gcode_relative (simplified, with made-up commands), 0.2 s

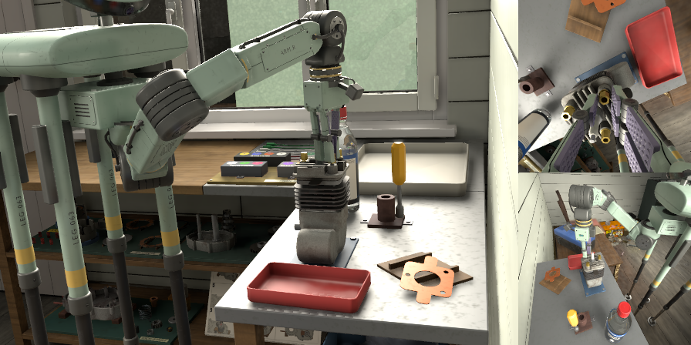R 579 199 235, 0 0 -100, -8 -100 0, 20. Base. Camera 1313 -813 536, -65 71 -26, 75 66 -8

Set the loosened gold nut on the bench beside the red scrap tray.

G91 G1 X0.9 Y2.2 Z-0.9 A0.0 B0.0 C-24.1 S19.6
